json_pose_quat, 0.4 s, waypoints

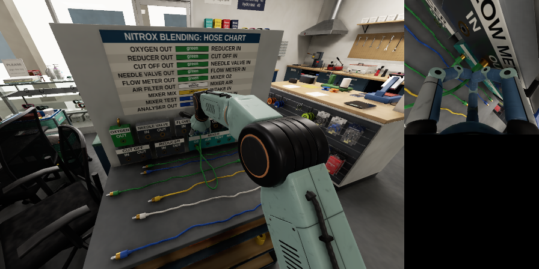R 694 9 173, 53 -4 -85, 37 -89 28, 1, tips 0 -7 134, 5 5 127, -9 9 134. Base. Head -17 32. Camera 66 183 562, 81 -25 -52, -30 -95 0
{"arm": {"position": [0.694, 0.009, 0.173], "rotation": [0.085, 0.934, 0.224, 0.264], "gripper": 0.001, "thumb": [0.000, -0.007, 0.134], "index": [0.005, 0.005, 0.127], "middle": [-0.009, 0.009, 0.134]}, "base": [0.000, 0.000, 0.000], "head": [-0.303, 0.553]}

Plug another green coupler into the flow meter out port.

{"arm": {"position": [0.698, 0.008, 0.173], "gripper": 0.008, "thumb": [0.000, 0.011, 0.119], "index": [-0.006, -0.004, 0.117], "middle": [0.013, -0.007, 0.111]}}
